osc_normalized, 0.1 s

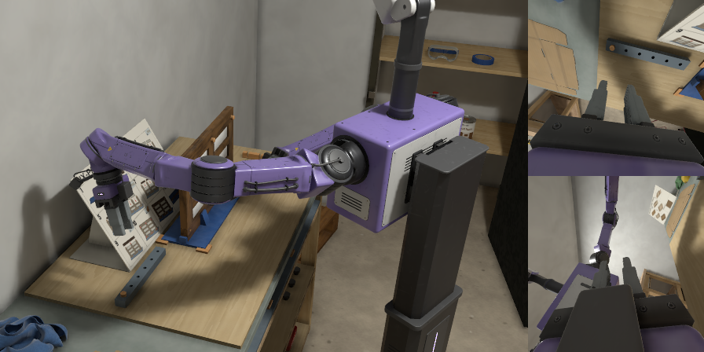R 445 61 1034, -49 79 36, 10 46 -88, 24. L 412 599 1064, -31 -1 -95, 48 -86 -14, 30. Base. Camera -711 1219 1924, 62 -61 -49, -69 -72 3

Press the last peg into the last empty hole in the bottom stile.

[0.000, 0.000, 0.000, 0.000, 0.000, 0.000, 0.49, -0.041, 0.042, -0.144, -0.060, -0.007, 0.005, 0.36, 0.000, 0.000, 0.000]
